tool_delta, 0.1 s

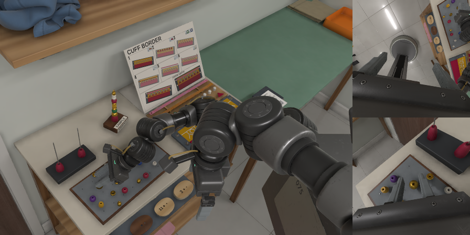R -159 1005 609, -69 71 -16, -23 0 97, 34. L 121 614 360, 0 100 0, -9 0 100, 110. Base. Camera 1060, 9 73 68, 99 -12 0

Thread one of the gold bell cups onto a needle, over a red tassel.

R491500508 L500500500 B500500500
